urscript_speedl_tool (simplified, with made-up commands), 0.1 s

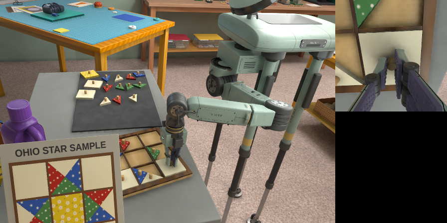R 64 700 763, 0 100 0, 92 0 39, 10. Base. Camera 750, 4 53 85, 100 -7 0

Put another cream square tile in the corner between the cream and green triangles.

speedl(in_tool([0.000, 0.000, 0.000, 0.00, 0.00, 0.00]), a=5)
rq_move(255)
set_base([0.000, 0.000, 0.00])
